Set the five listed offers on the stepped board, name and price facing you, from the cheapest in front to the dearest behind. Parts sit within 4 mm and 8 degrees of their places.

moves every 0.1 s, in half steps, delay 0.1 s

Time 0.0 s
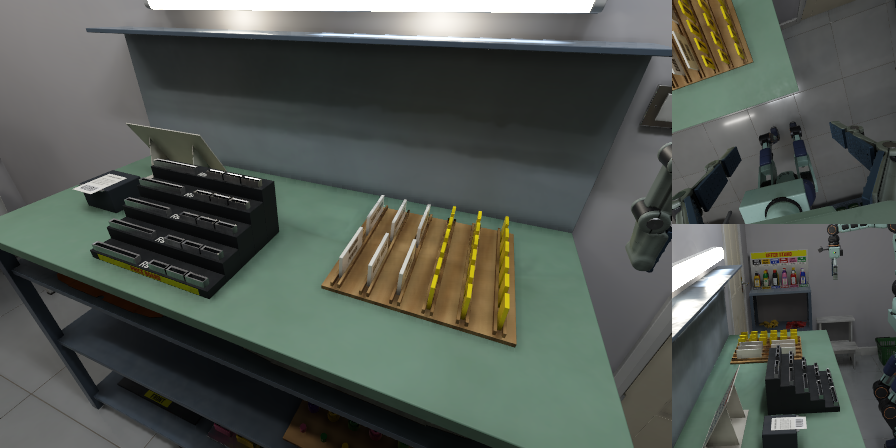C532 R574535288500600501590500456138e511462226

hold
B500501500
B501503500
B502506500
B503509501
B503511501
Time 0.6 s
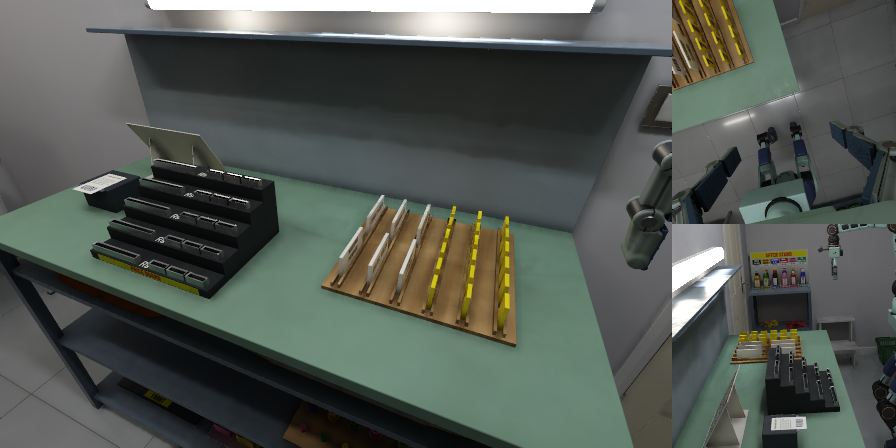C532 R573535289500600501590500456138e510462227

B504514501
B505517501
B506520502
B507522502
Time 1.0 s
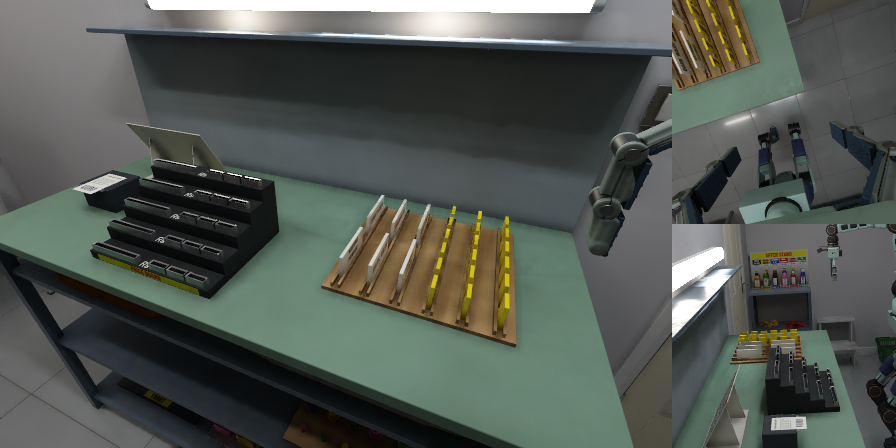C532 R568535293500600501590500456138e505462231

B508524502
B508527502
B508529502
B509531502
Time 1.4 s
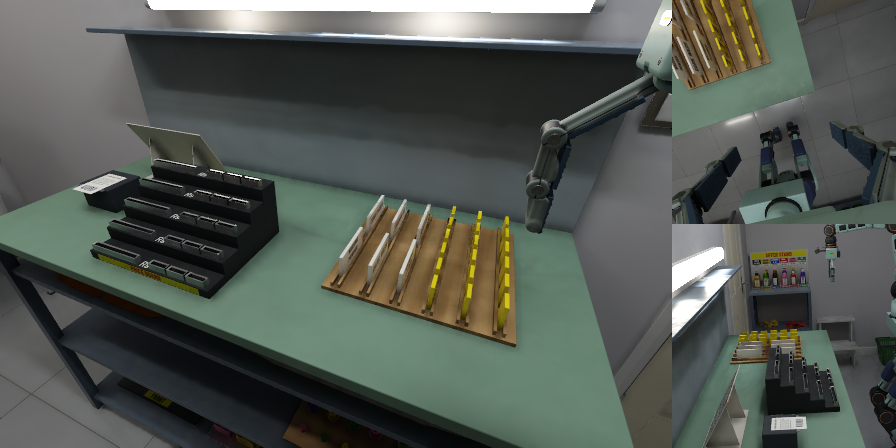C532 R559536302500600501590500457138e497462239

B510532502
B511533503
B511535503
B511537503
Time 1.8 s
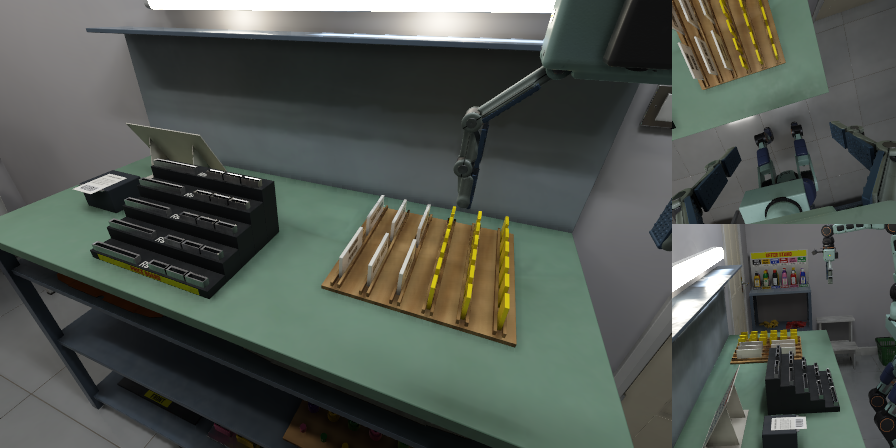C532 R548535312500600501590500457138e486462249

B511538503
B511538503
B512538503
B512539503
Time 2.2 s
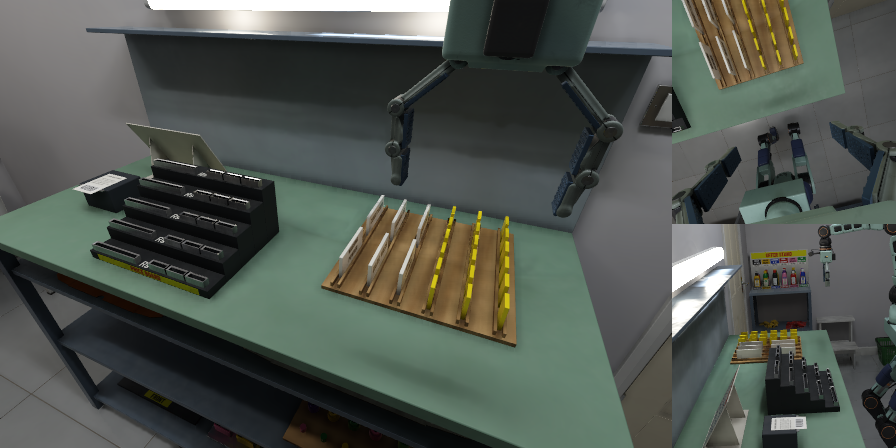C532 R534535324500600501591500458138e473462260

B512540503
B512540503
B512539503
B511538502
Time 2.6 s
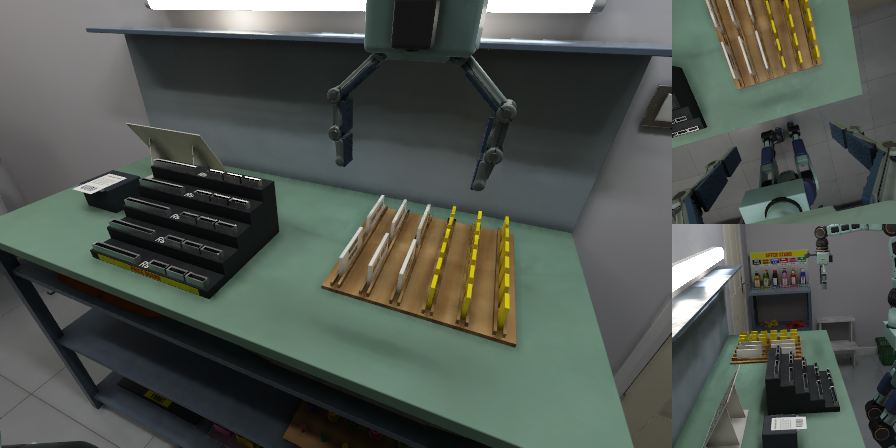C532 R520535337500600501591500459138e459462273

B511537502
B511536503
B511535503
B510535503
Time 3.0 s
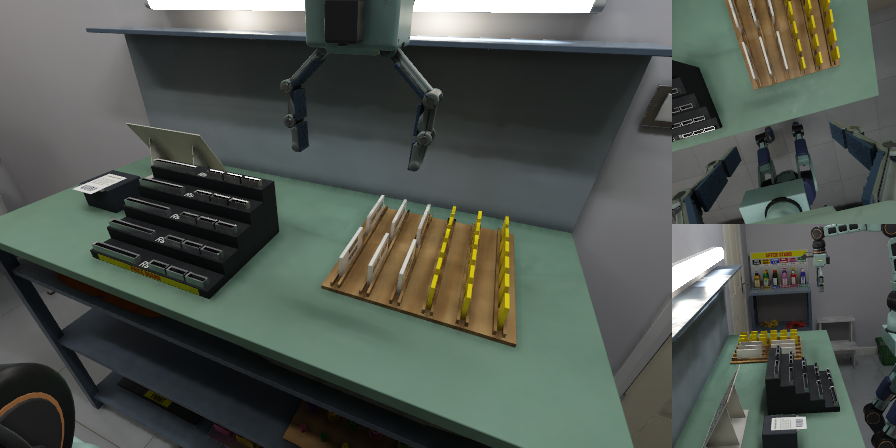C532 R506535349501600501591500460138e446462284

B510533503
B509531502
B509529502
B508527502
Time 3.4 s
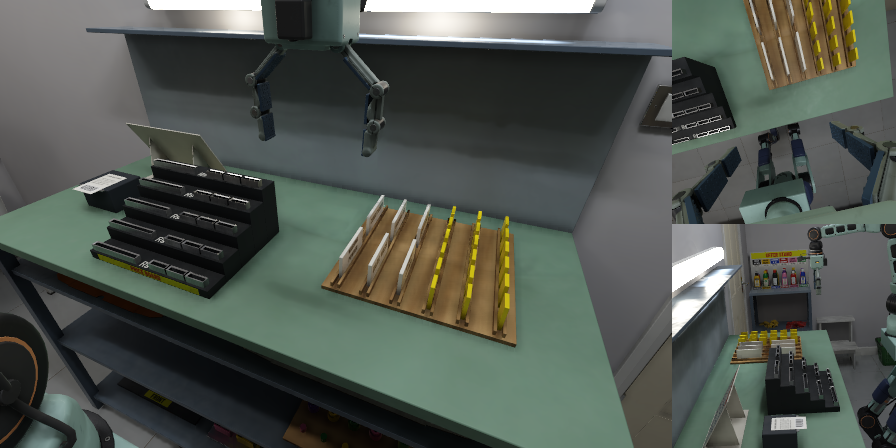C532 R494535360501600501592500460138e434462294

B508524502
B507522502
B506520501
B505517501
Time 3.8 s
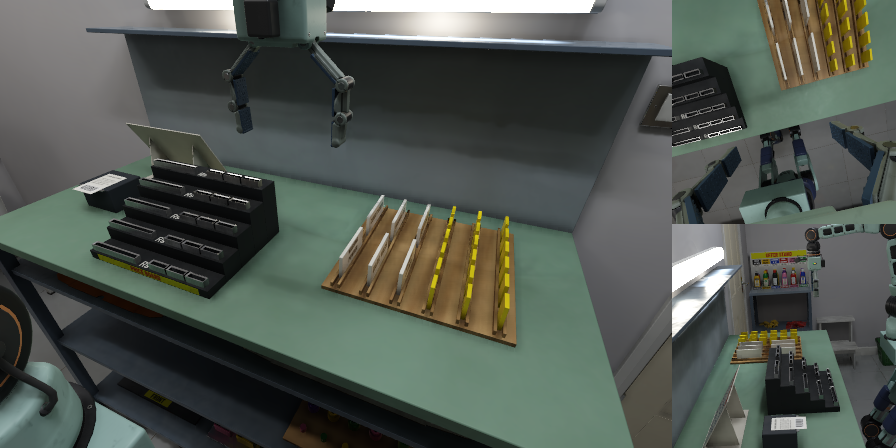C532 R484536368501600501592500461138e425462301

B504514501
B504512501
B503509501
B502506501
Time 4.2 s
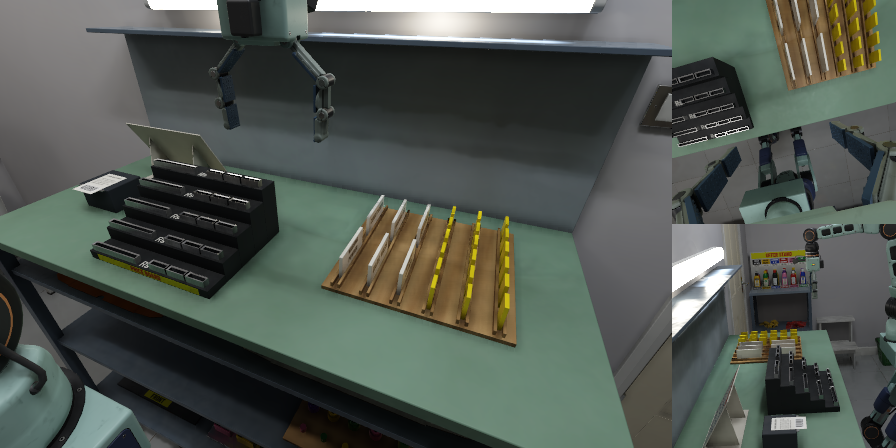C532 R479535372501600501592500461138e420462306

B501504500
hold
hold
hold
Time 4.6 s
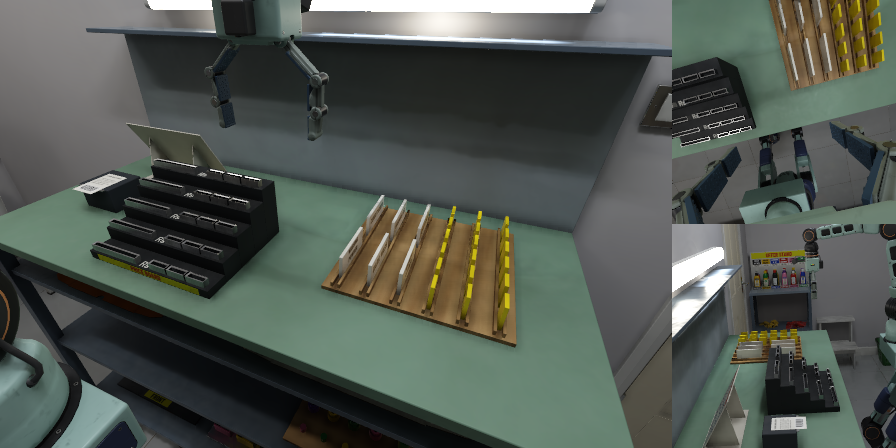C532 R477535374501600501592500461138e418462307

E499500
E483503
E454509
E422516
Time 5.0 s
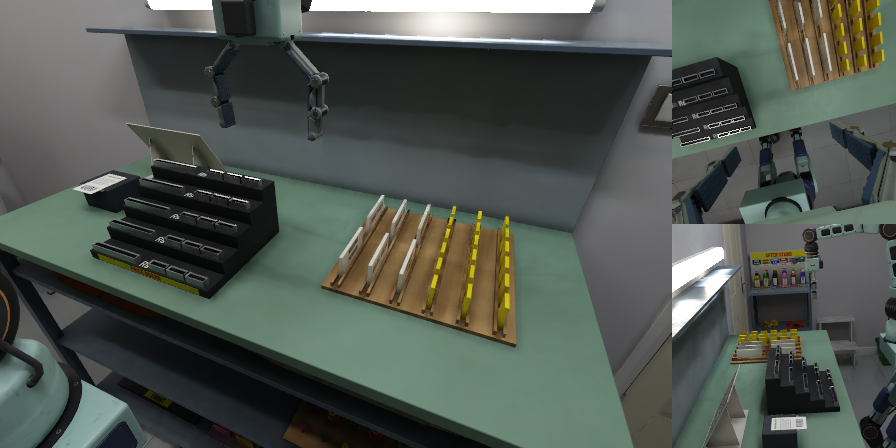C532 R477535373500600501592500461138e418462307

E399520
E395521
E411517
E443511
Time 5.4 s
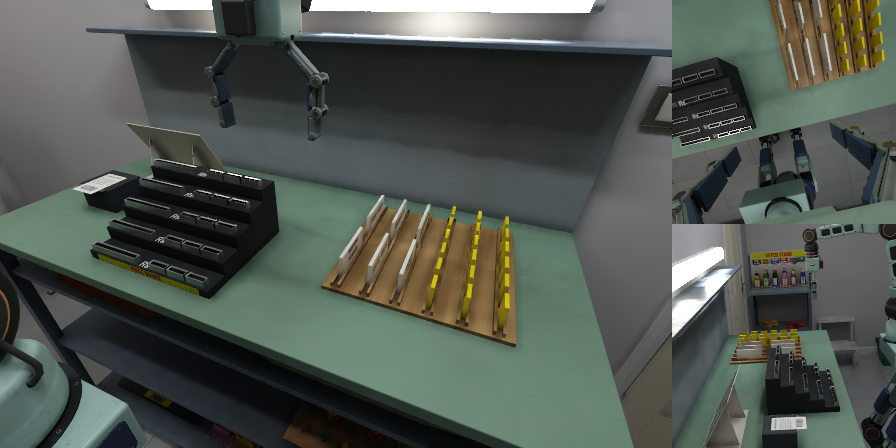C532 R477535373500600501592500461138e418462307

hold
hold
hold
hold
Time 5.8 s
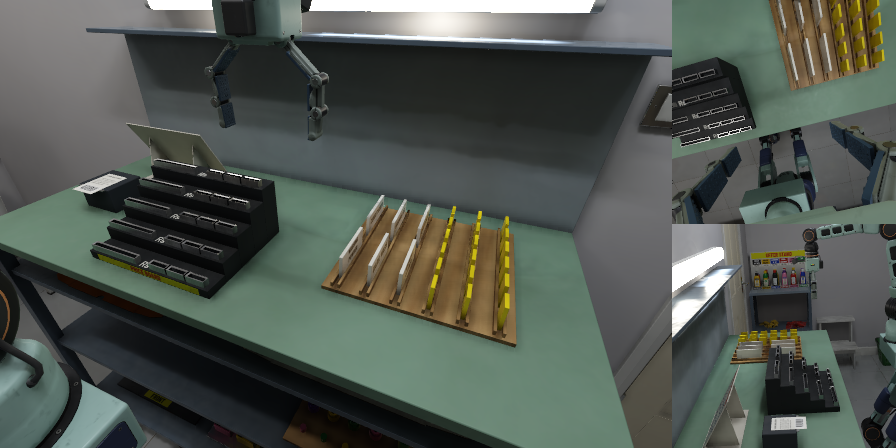C532 R477535373500600501592500461138e418462307

hold
hold
R492502516498502501460
R483504536497508502460
R475508555497518505460
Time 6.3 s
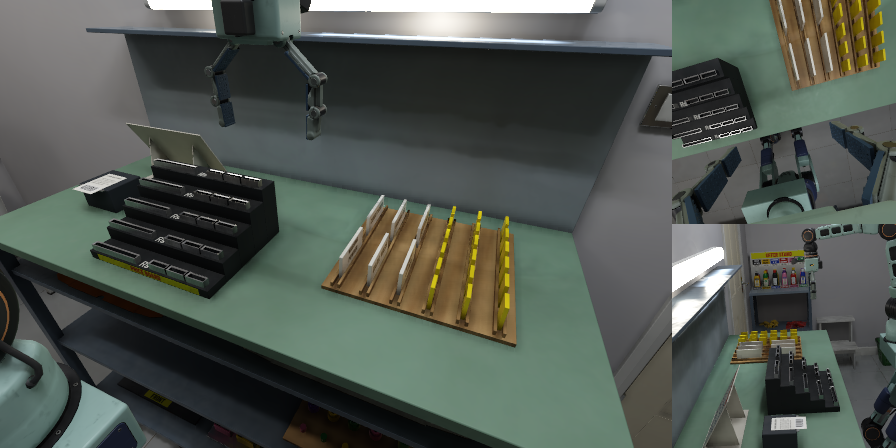C532 R476536376500600500592500460136e418462309

R471508566493528508460
R469508570493532511460
R467510574494534512460
R466510573494534512460
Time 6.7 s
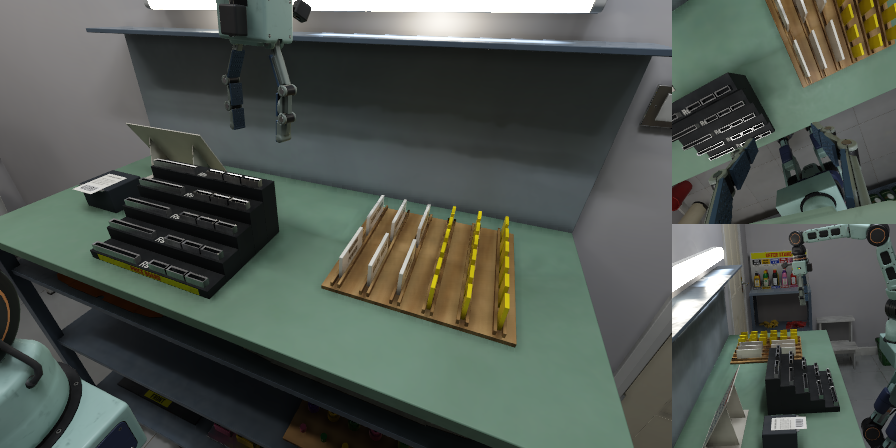C532 R470537391493600496581503441085e417466324

R466510576494534512460
R466508576496534514467
R466508573498534514500
R467508572498536514500
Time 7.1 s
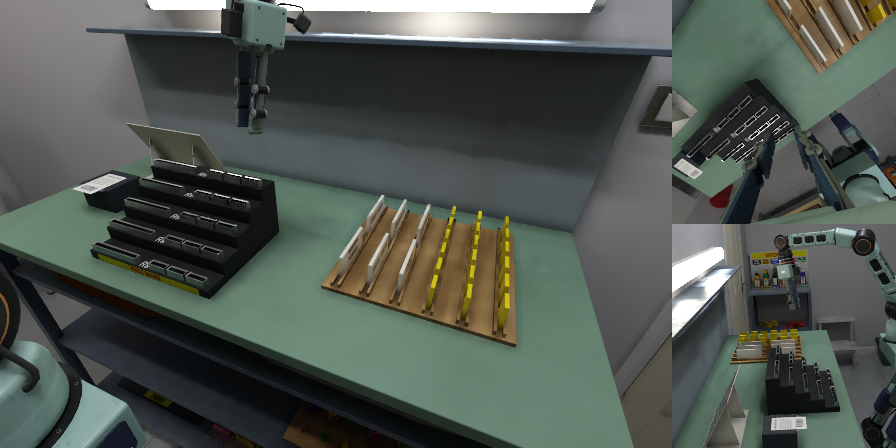C532 R462539407482598495562507422030e419474341

R467508574498536514500
R468508576500534513500
R467508574503534513500
R467506574503536513500
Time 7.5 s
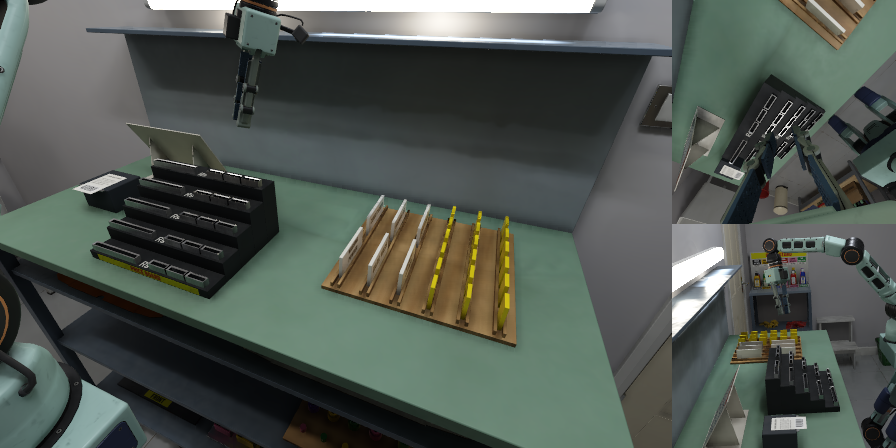C532 R455541424472596500539511408030e422482352

R467506574503536513500
R468508576504536515500
R467508577506536513500
R467508577507536512500
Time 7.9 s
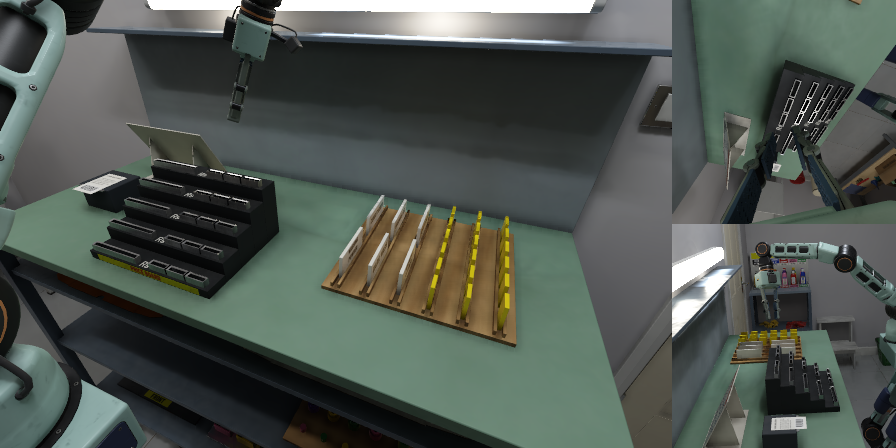C532 R447543441463592510511515402030e425489359

R467506577507536512500
R468506576507536512500e491520517
R468506576509534511500e485516517
R467506577510534513500
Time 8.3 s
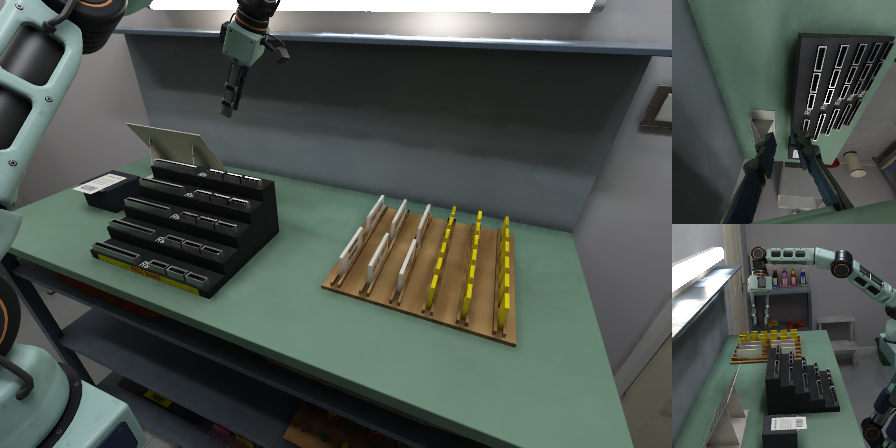C532 R440544457460588524483519403030e425495364

R467504577510536510500
R469504580509534508500
R467502577508526507500
R476500560507516505500
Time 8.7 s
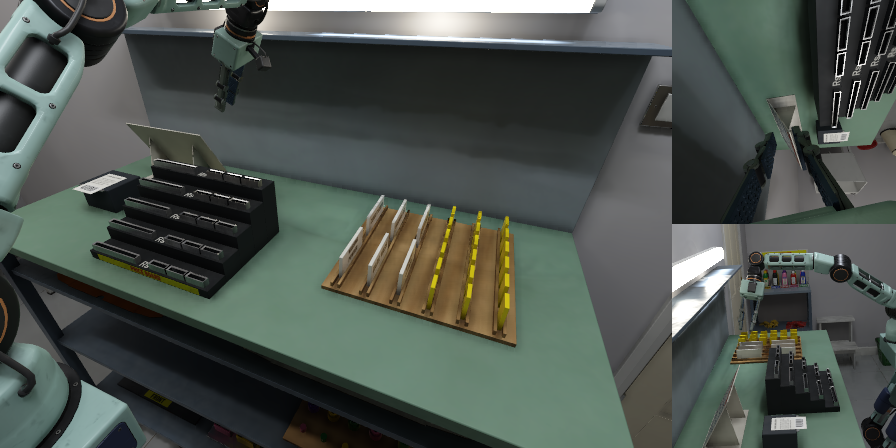C532 R432545475461583539459522412030e422499368

R487496536
R497494515
R499498506502500499500
hold
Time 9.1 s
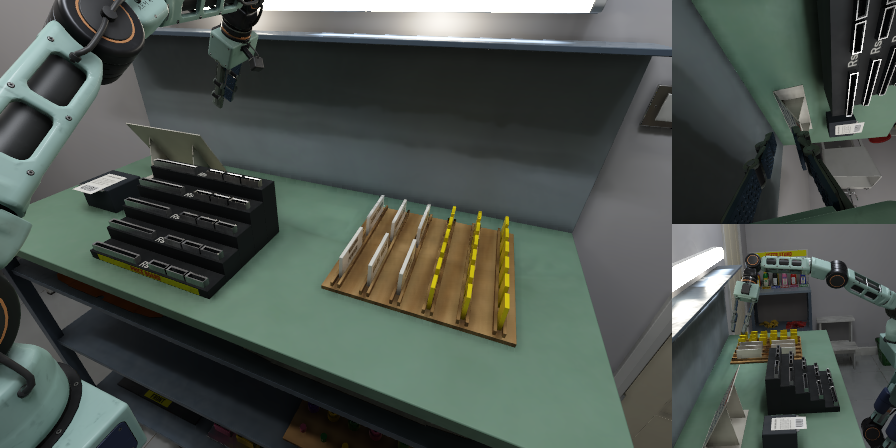C532 R429545481462582543454524414030e424505371

hold
R513502487500498500500
R528506470499494498500
R546510451496484495500
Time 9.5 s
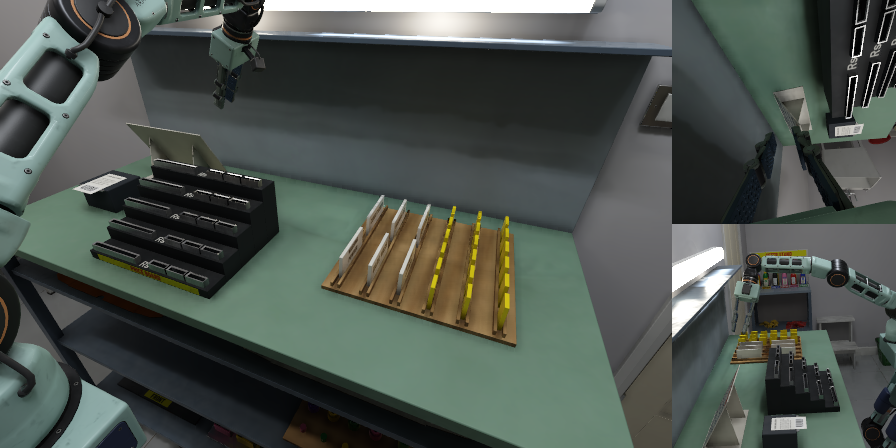C532 R431545480462582543455524414030e423503371

R559514436494474492500
R570516427493468491500
R570516421491464489500
R570520421491464489500
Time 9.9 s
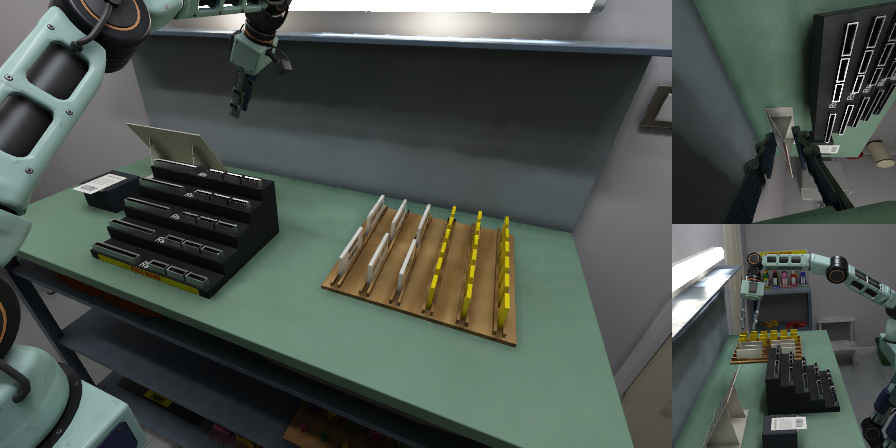C532 R444548465460586531475522406030e429501368

R572522423491464489500e533512500
R570520421493464488500e526508497
R569520423494464487500e521500494
R569520423494466487500
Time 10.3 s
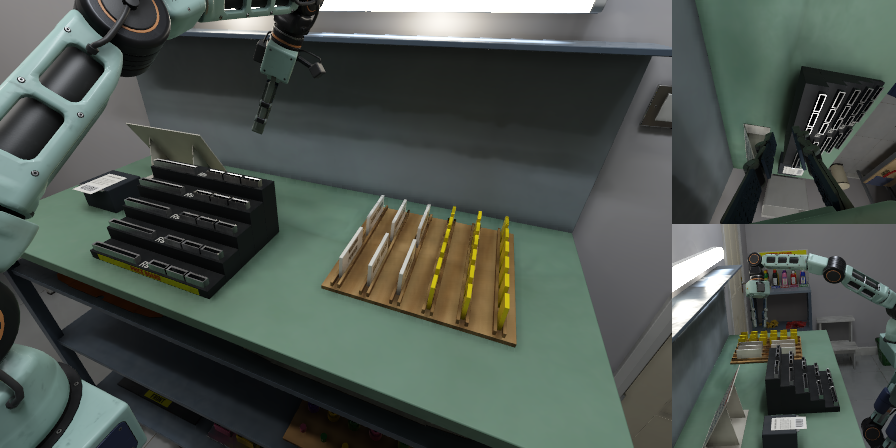C532 R460553448461591516503518402030e436501367

R572524423494466487500
R570526424496464485500
R570526424497464487500
R570524424499464486500
